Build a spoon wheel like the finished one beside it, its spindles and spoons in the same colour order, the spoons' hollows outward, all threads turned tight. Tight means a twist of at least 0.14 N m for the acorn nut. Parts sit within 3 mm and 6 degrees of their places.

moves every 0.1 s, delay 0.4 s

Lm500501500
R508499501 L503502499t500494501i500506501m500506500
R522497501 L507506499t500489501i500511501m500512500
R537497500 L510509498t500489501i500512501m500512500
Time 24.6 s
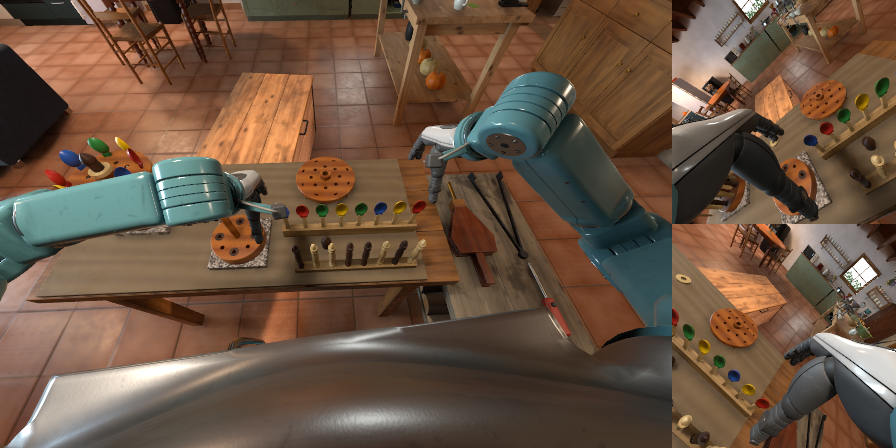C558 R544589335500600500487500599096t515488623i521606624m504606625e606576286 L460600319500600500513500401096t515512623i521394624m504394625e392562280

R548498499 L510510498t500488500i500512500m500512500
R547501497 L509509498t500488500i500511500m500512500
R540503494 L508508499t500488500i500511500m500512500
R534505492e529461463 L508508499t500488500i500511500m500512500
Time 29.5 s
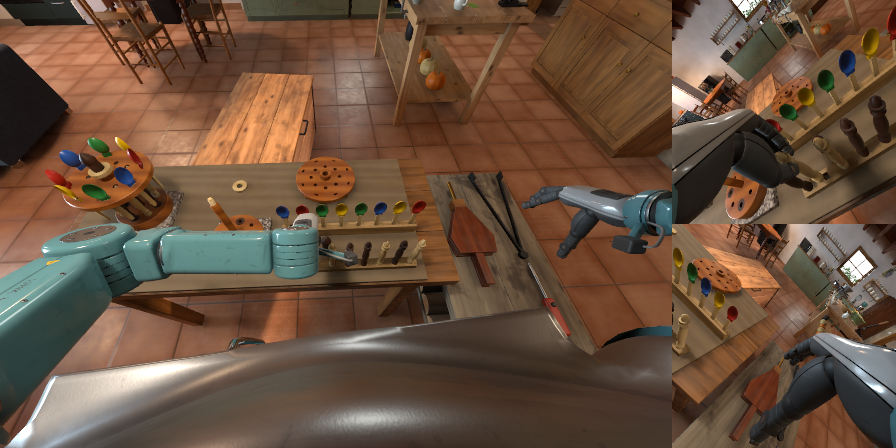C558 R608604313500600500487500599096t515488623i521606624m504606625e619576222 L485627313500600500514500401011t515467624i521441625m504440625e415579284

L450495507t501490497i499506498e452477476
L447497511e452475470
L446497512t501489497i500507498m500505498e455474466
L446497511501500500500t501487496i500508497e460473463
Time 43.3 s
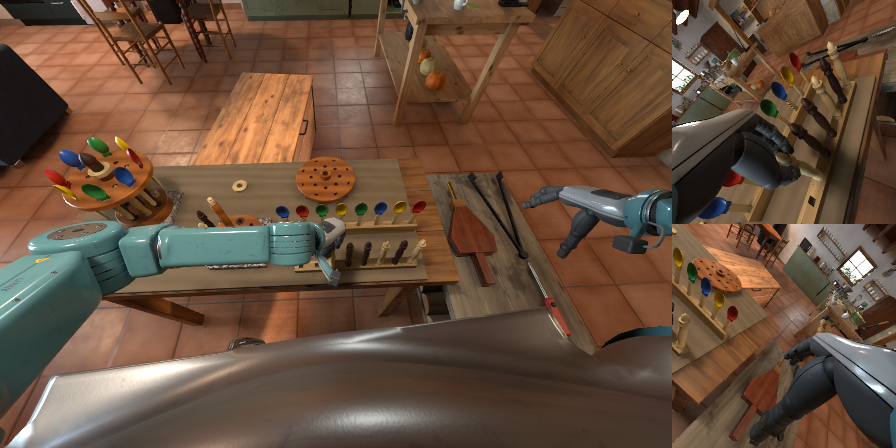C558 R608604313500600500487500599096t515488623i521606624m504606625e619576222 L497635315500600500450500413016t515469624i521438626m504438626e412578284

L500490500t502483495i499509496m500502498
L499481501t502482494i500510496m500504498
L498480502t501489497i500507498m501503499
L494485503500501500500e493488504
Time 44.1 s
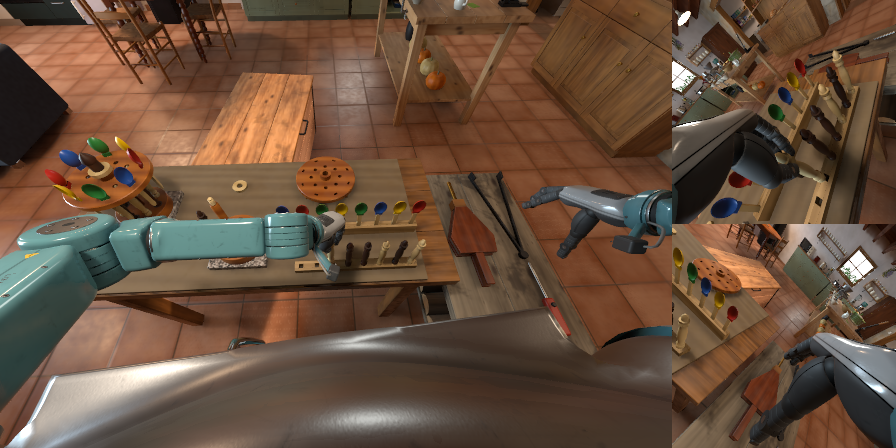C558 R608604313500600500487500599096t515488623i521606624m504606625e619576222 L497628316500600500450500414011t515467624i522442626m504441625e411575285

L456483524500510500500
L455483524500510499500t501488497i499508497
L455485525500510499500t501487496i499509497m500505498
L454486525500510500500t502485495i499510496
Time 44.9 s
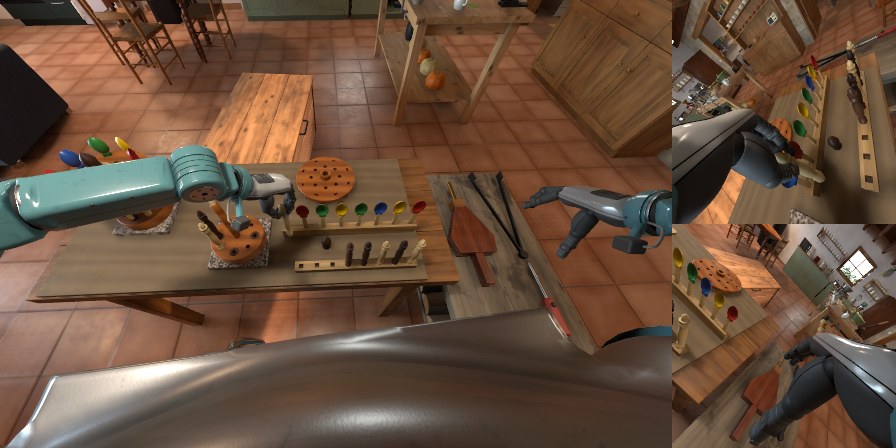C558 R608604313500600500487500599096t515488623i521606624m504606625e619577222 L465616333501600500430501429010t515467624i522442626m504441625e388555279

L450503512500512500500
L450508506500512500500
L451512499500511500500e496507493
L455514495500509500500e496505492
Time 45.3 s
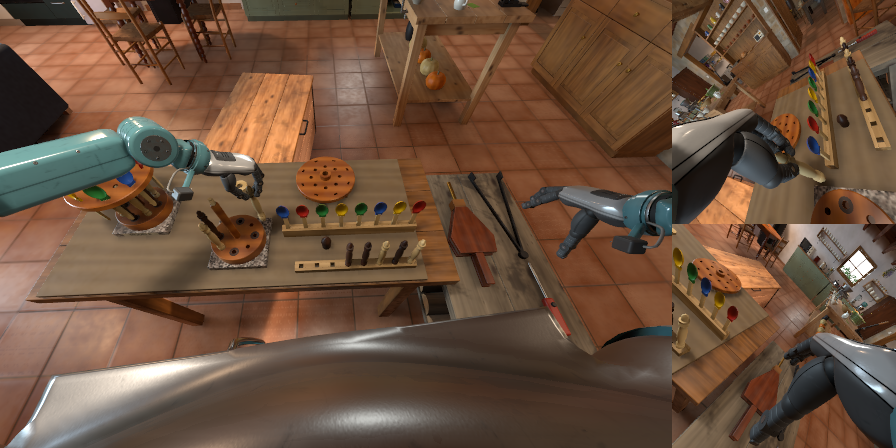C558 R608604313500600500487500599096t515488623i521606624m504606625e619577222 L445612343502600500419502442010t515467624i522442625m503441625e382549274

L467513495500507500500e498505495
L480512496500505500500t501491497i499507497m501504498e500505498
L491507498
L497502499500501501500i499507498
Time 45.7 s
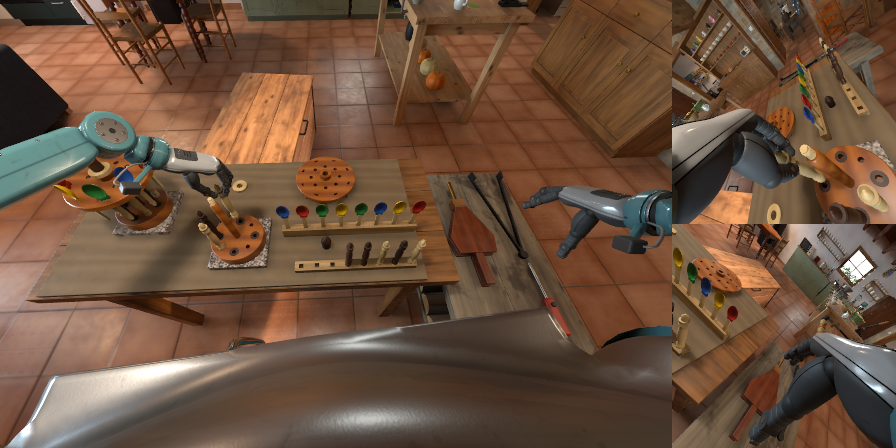C558 R608604313500600500487500599096t515488623i521606624m504606625e619577221 L424616344503600500411503455010t515467624i522442625m503441625e380552271

hold
hold
L501505500501500502500
L501510501502500503500
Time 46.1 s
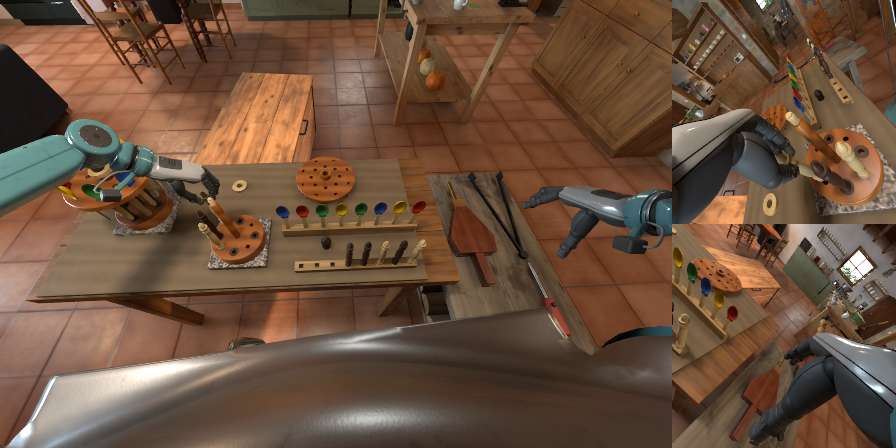C558 R608604313500600500487500599096t515488623i521606624m504606625e619576221 L416619343503600500408503461011t515468624i522442625m504441625e380554269

L501513500502500502500
L501513500501500501500
L501512499
L500510500
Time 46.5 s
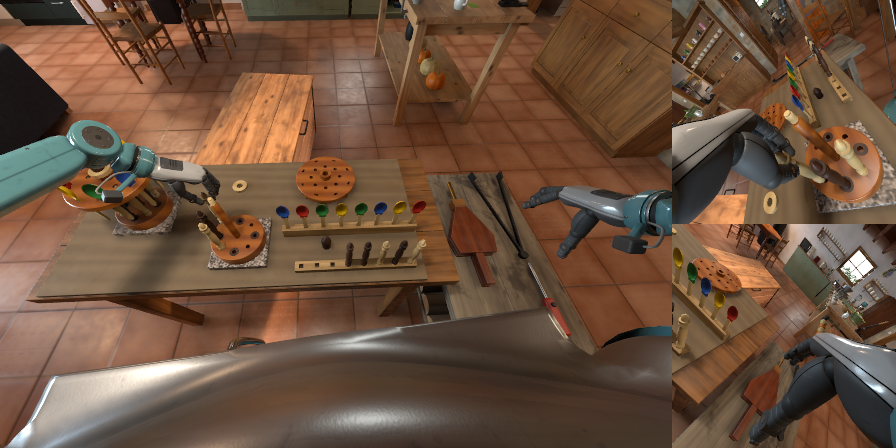C558 R608604313500600500487500599096t515488623i521606624m504606625e619576222 L416621343501600501408501461011t515468624i522442625m504441625e380554269

L500506500
hold
hold
L499501500
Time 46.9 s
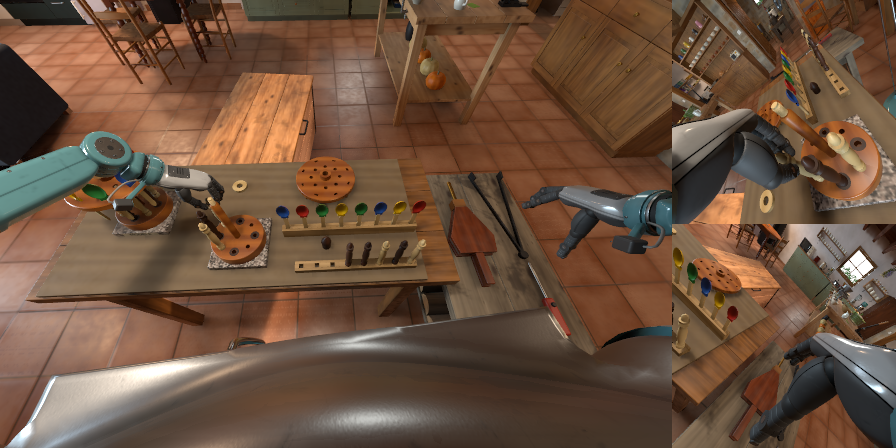C558 R608604313500600500487500599096t515488623i521606624m504606625e619576222 L416626343500600502408500461011t515468624i522442625m504441625e381556269

hold
Lt501492498i499505498m500503499
L500500500t500497500i500502500m500501500
Lt500501500i500499500m500499500
L500499500t500501500i500499500m500499500
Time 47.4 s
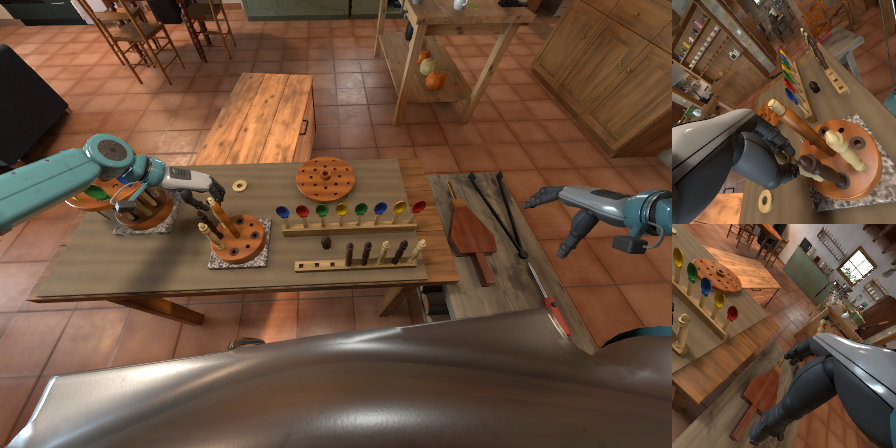C558 R608604313500600500487500599096t515488623i521606624m504606625e619576222 L416627343500600502408500461011t515468624i522442625m504441625e381557270

L500497500t500502500i500498500m500498500
L500487500t500502500i500497500m500498500
L501477501t500505500i500493500m500493500
L505474502500497500500t500505500i500492500m500493500
L512477503500494500500t500503500i499494500
L525477505500490500500e498485503
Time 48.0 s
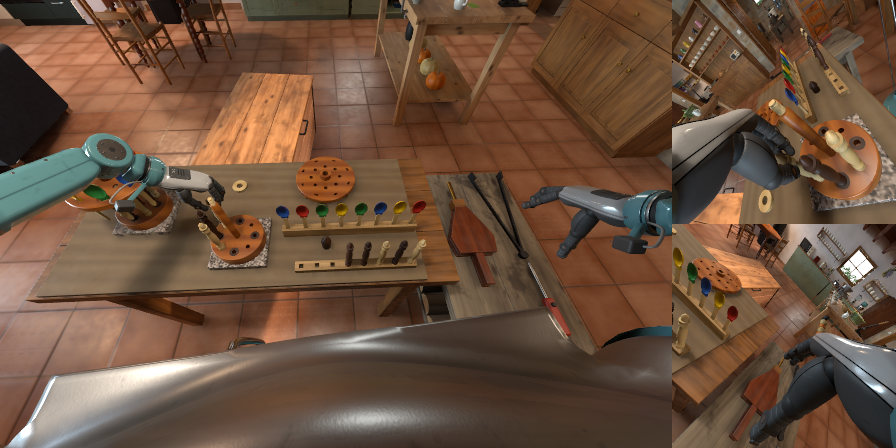C558 R608604313500600500487500599096t515488623i521606624m504606625e619576222 L416626343500600502408500461015t515470624i522441626m504439625e381556269

L538476507500487500500
L547478506500486499500
L552483502500486499500
L553489496499485499500
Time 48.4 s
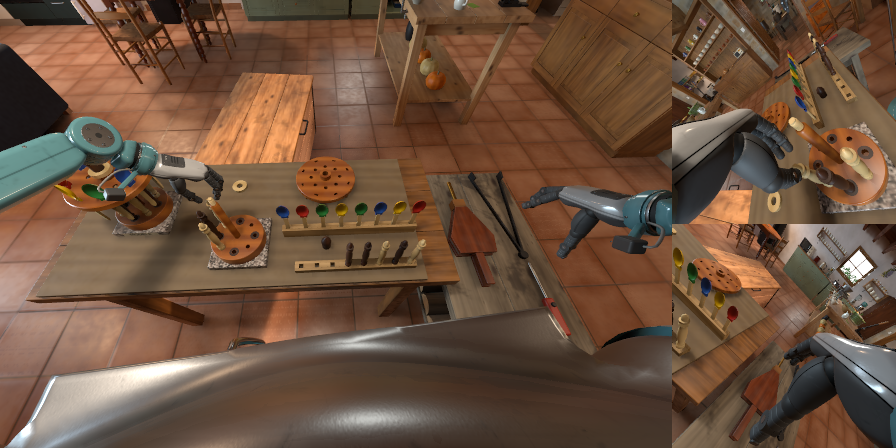C558 R608604313500600500487500599096t515488623i521606624m504606625e619576222 L419617344499600502410500457027t515475624i522433626m504432625e379552268

L554496491499485500500
L553503485500486500500e514497517
L551508481500486499500
L549511479500486499500
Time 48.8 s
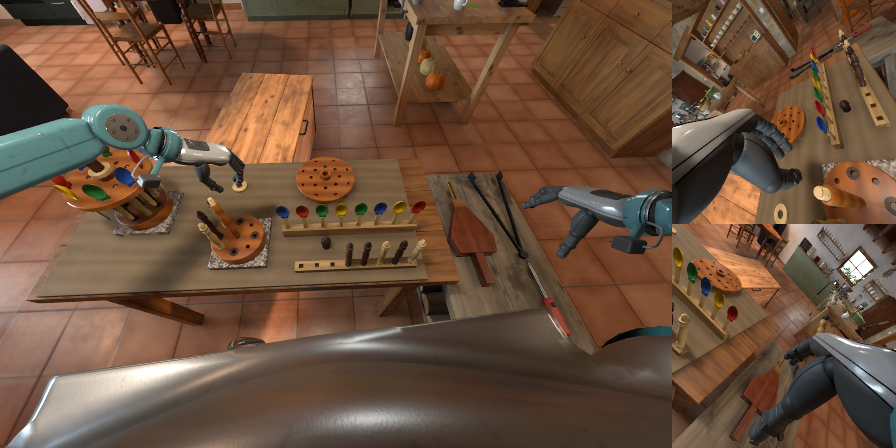C558 R608604313500600500487500599096t515488623i521606624m504606625e619576222 L437608346499600502420500441028t514475624i521432626m504432625e380547272

L548513477500485499500
L548513476500484499500
L548513476500484499500
L547515477500484500500
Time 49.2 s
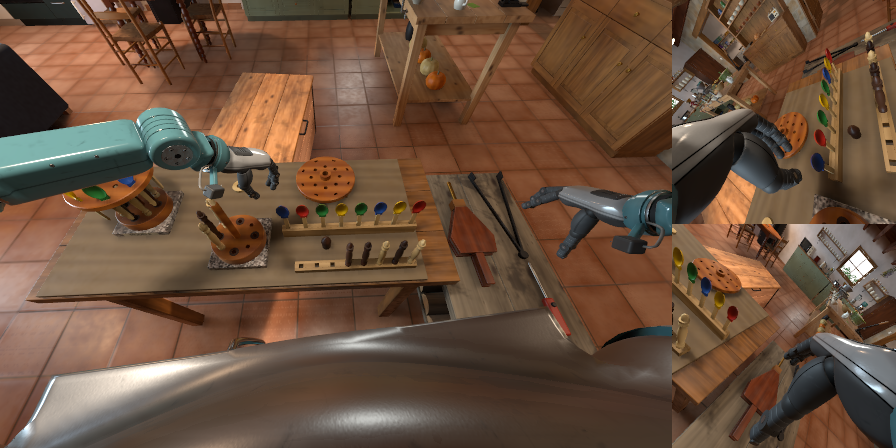C558 R608604313500600500487500599096t515488623i521606624m504606625e619576222 L459608340499600501433500426028t514475624i521432626m504432625e386546280

L546517477500483500500e547526517
L546520477500484499500e551527513
L545522479500484499500e553528508
L540522482500485500500
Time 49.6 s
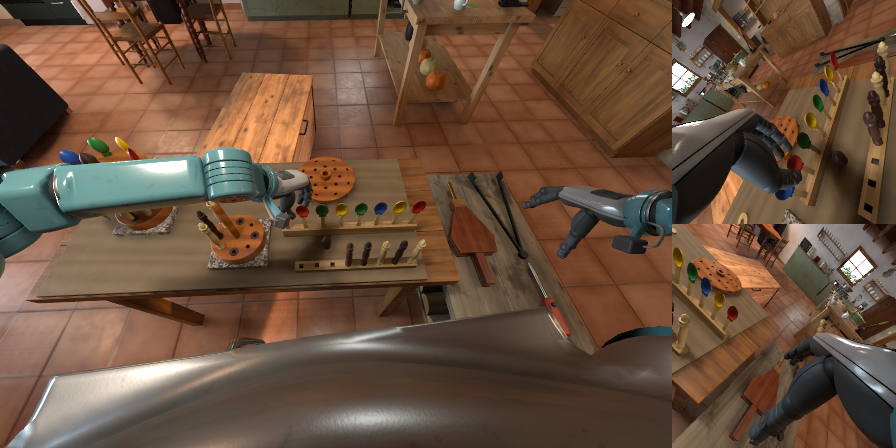C558 R608604313500600500487500599096t515488623i521606624m504606625e619576222 L480614330499600500451500413028t514475624i521432626m504432625e398556287

L533520485500487500500
L520517491500491500500
L508515496
L501517499500499500500
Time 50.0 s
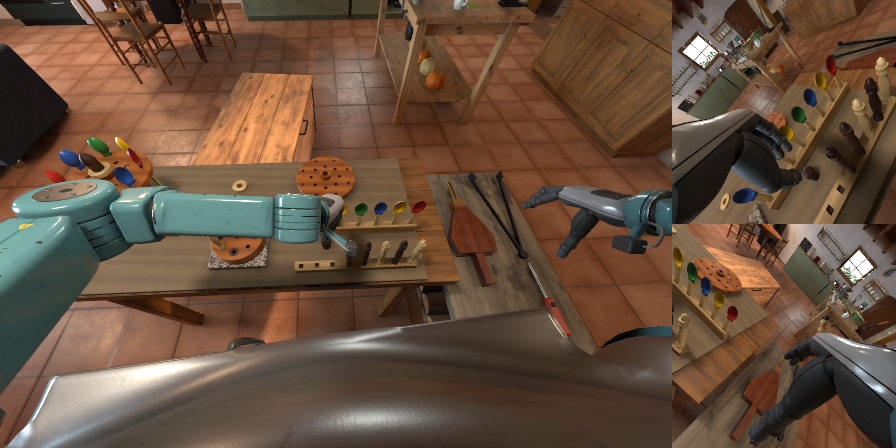C558 R608604313500600500487500599096t515488623i521606624m504606625e619576222 L499622320500600500473500404028t514475624i521432626m504432625e419567293

L500518500
L500512500
L500505500
hold
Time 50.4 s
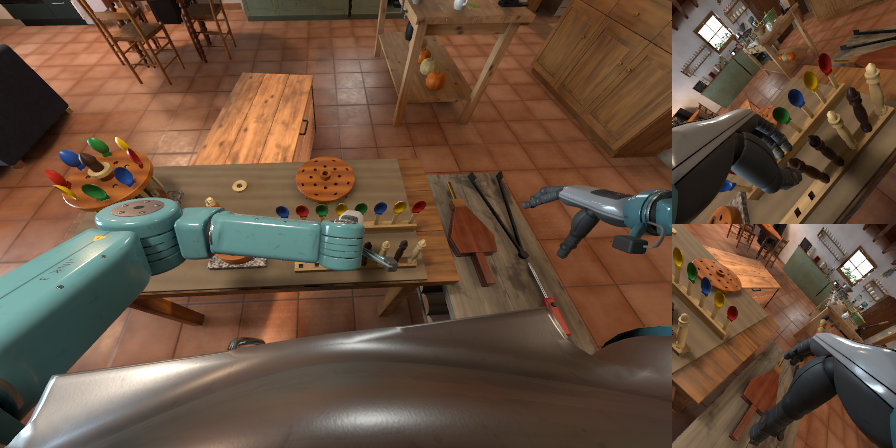C558 R608604313500600500487500599096t515488623i521606624m504606625e619576222 L509629316500600500487500401028t514475624i521432626m504432625e432575291

hold
L500501500t501497500i500504500m501503500
L500502500500499500500t501495500i500506500m501505500
Li500506500m500505500
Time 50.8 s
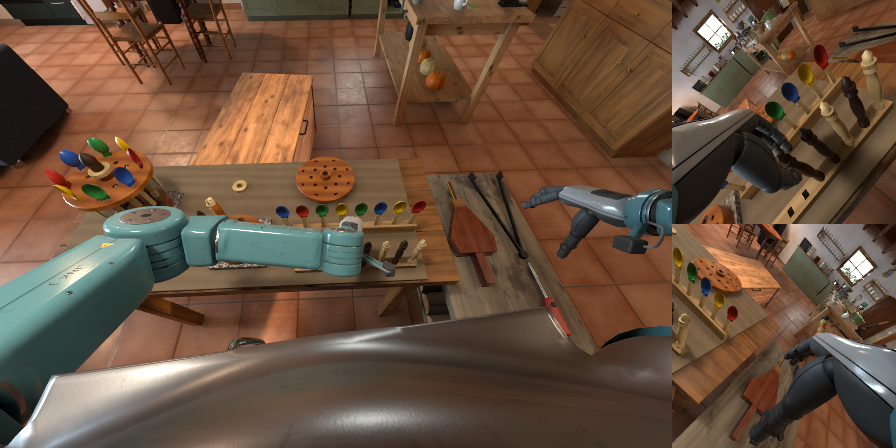C558 R608604313500600500487500599096t515488623i521606624m504606625e619576222 L509634316500600500487500401028t514475624i521432626m504432625e432577290

Lt500496500i500506500m500505500
Lt500496500i500506500m500505500
Li500506500m500506500
Lt500501500i500501499m500506500
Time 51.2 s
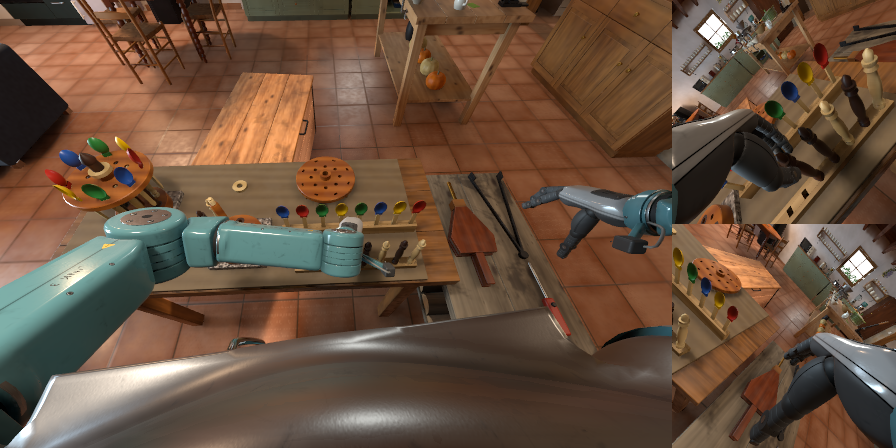C558 R608604313500600500487500599096t515488623i521606624m504606625e619576222 L509635316500600500487500401020t515471624i521436626m504435626e433578290

L500498500t500499500i500504499m500501500
L499490500t501491498i499506498m500501499e498493504
L499481500t501486496i499509497m500502498e497490506
L498481501t501486496e497491505
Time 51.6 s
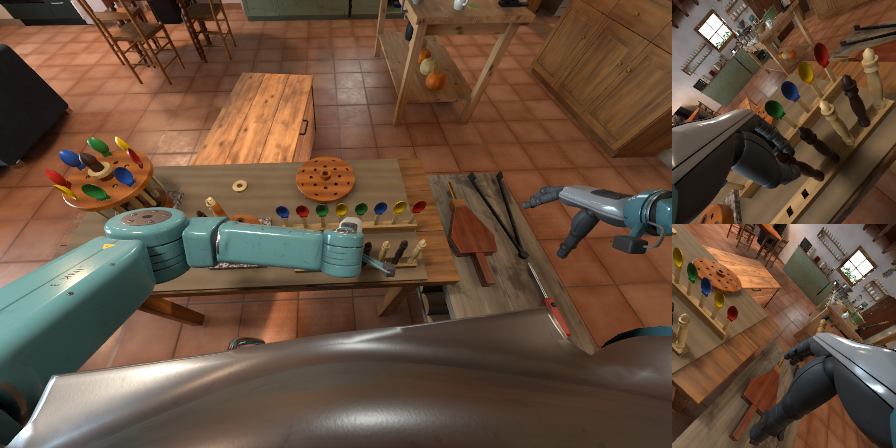C558 R608604313500600500487500599096t515488623i521606624m504606625e619576222 L509635316500600500487500401013t515470625i521441626m504441626e433578290

L494486502500499500500i500509497m500504498e494494503
L483489507500495500500e486494501
L471491511500492500500e478494499
L460491515500489500500e470494497
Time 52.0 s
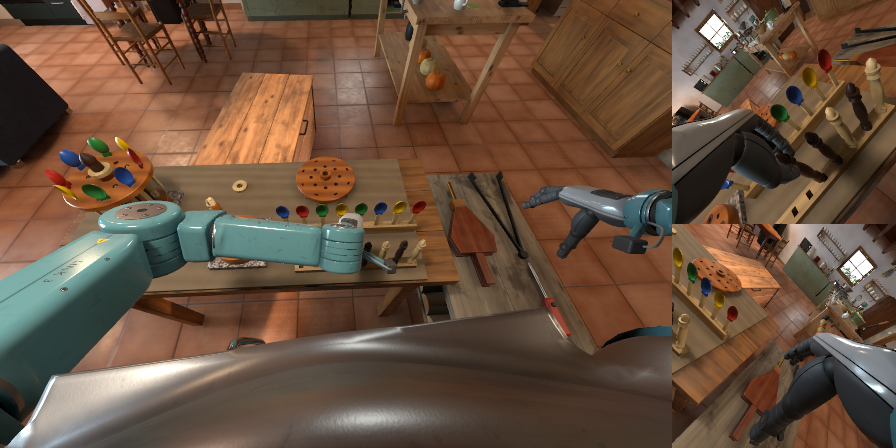C558 R608604313500600500487500599096t515488623i521606624m504606625e619576222 L509630316500600500487500401011t515469624i521442626m504442625e432575291

L454490517501488500500e466493495
L452490518501487500500e465491494
L451491519501487500500e467491492
L451493519500486500500e469491491
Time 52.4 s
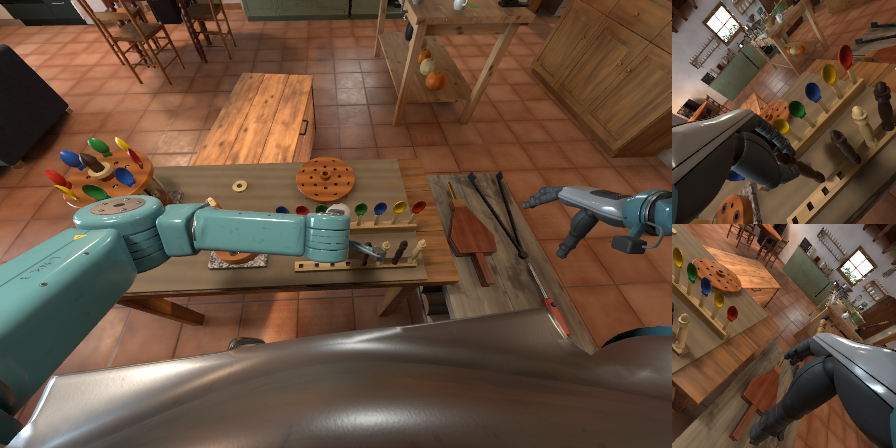C558 R608604314500600500487500599096t515488623i521606624m504606625e619577222 L500626320500600500496500400011t514468624i522443626m504442625e427573292

L452494519500486500500e471491490
L452494519500486500500e473491489
L452495520501486500500e475491489
L452496520501486501500
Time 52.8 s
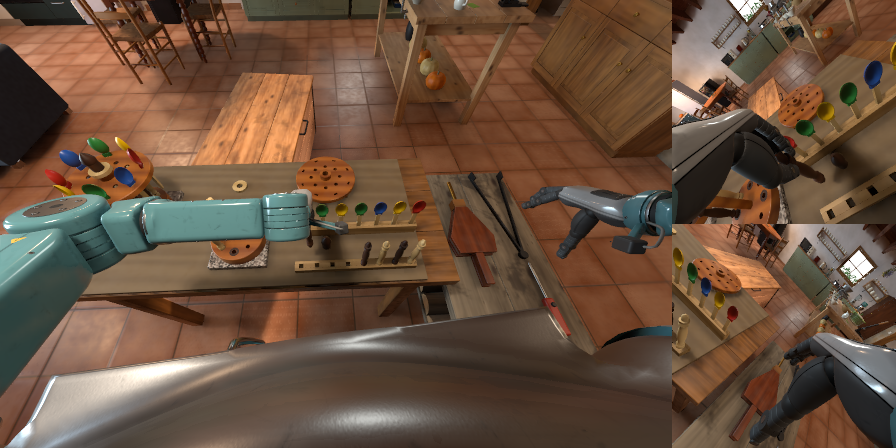C558 R608604313500600500487500599096t515488623i521606624m504606625e619577222 L479622327500600501515501401011t514468624i522443626m504442625e412570289

L452496520501487501500
L451497520500487500500t503488496
L451498520500487500500
L453499518501487501500e486492491
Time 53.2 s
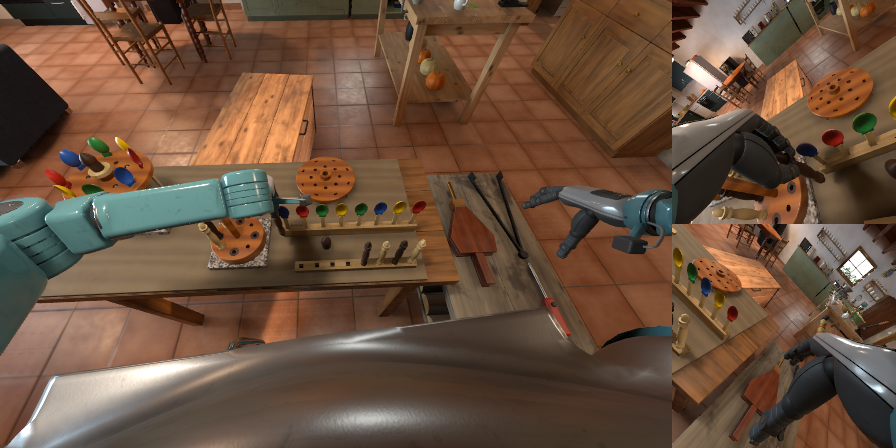C558 R608604313500600500487500599096t515488623i521606624m504606625e619576222 L459619336500600502535502406011t514468624i522443626m504442625e400566284

L458501516501489501500e488492493
L468503511501492500500
L479504507500495500500
L489503503
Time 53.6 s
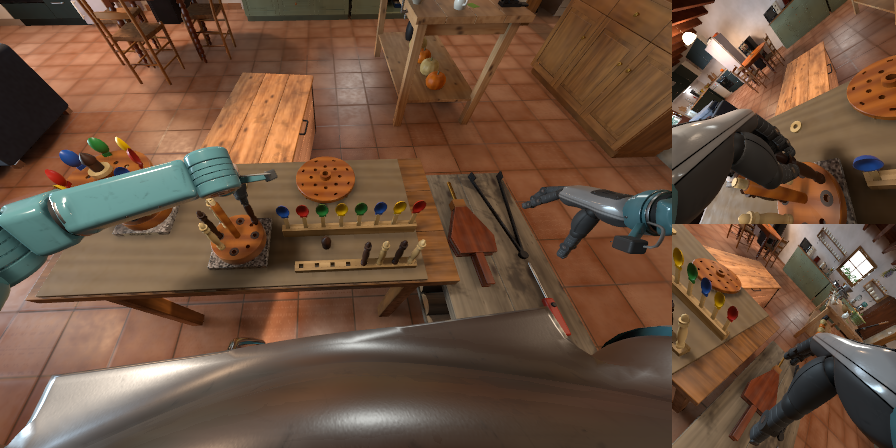C558 R608604313500600500487500599096t515488623i521606624m504606625e619576222 L438618344500600502552502415011t515468624i522443626m504442625e392563279

hold
L500500500501500500500
hold
hold
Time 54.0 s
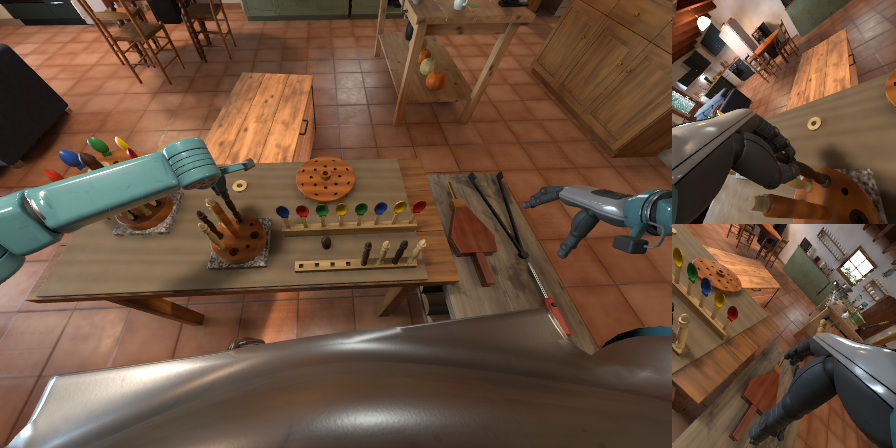C558 R608604313500600500487500599096t515488623i521606624m504606625e619576222 L426619348499600503561503421011t515468624i522443626m504442625e389561277

L501505500
L502509500501500501500
L501512499
L500513499
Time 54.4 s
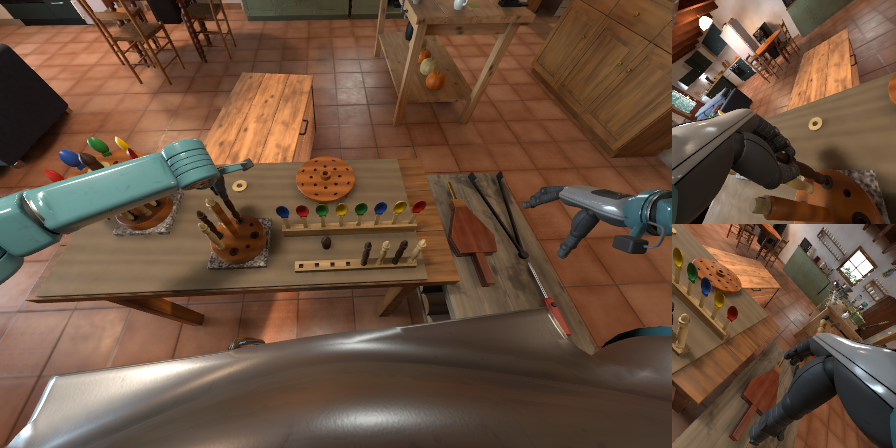C558 R608604313500600500487500599096t515488623i521606624m504606625e619576222 L425619348499600503561503421011t515468624i522443626m504442625e388561276

L500512500
L500510500
L500506500
hold
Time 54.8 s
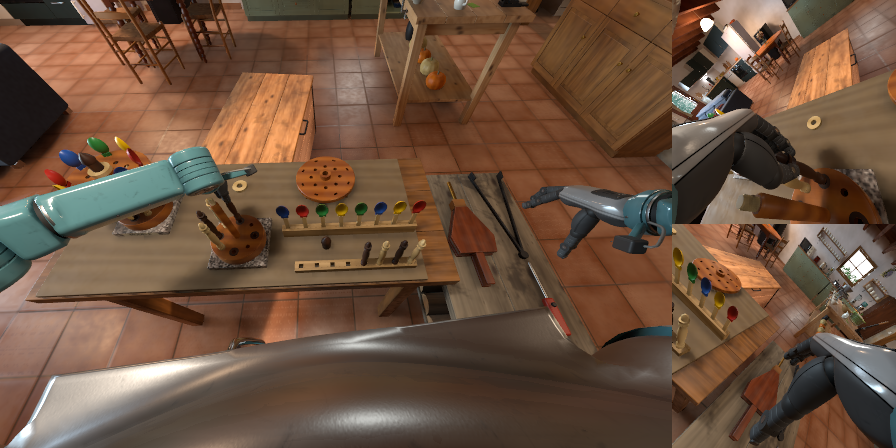C558 R608604313500600500487500599096t515488623i521606624m504606625e619576222 L426623348498600504561504421011t515468624i522443626m504442625e389563276

hold
Lt502491498i499507498m500503499
L500499500t501497499i499502499m500501499
Lt500501500i500499500m500499500
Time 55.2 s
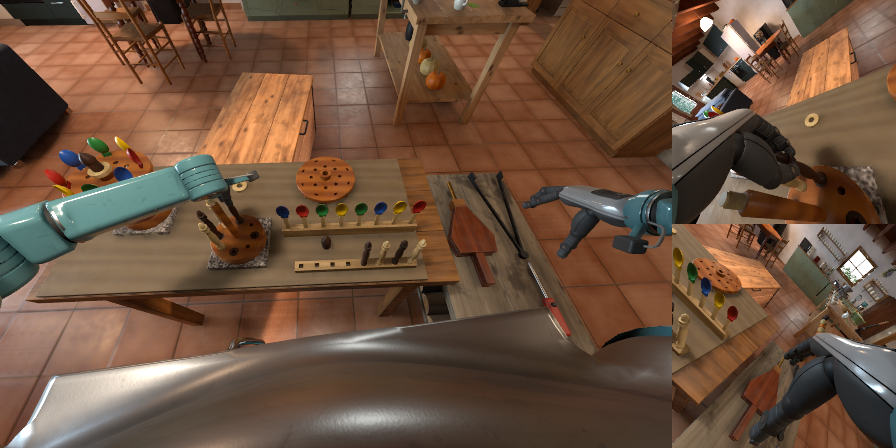C558 R608604313500600500487500599096t515488623i521606624m504606625e619576222 L426627348498600504561504421011t515468624i522443626m504442625e390565276

L500497500t500501500i500499500m500498500
L500487500t500501500i500498500m500498500
L500477500t500502500i500498500m500497500
L503477499499503500500t500506500i500493500m500493500
L509481498499507500500i500491500m500492500e496488501
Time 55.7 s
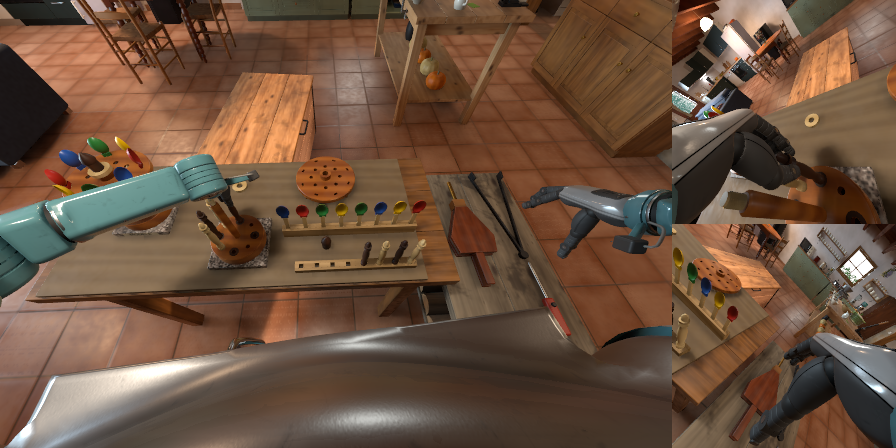C558 R608604313500600500487500599096t515488623i521606624m504606625e619576222 L426626348498600504561504421013t515470624i522441626m504441625e390564276

L524483494499511500500t500503500i500493499e500491504
L538484489500513500500i499497499e506495508
L548489486499514499500e512500512
L551492485499513499500e516502514
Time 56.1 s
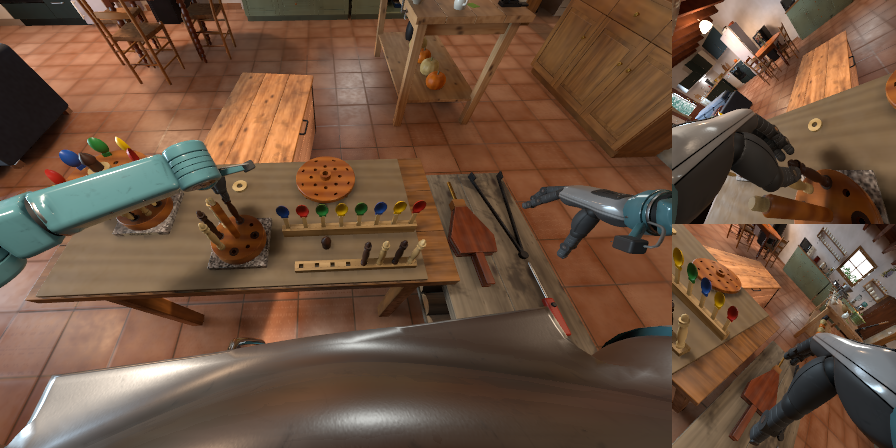C558 R608604313500600500487500599096t515488623i521606624m504606625e619576222 L427618348498600504559504419022t515474624i522436626m504435625e388562276

L552497484499513500500e520505515
L551501483499513500500e523507515
L551505482499513500500e525508515
L550506482500513500500e527509514
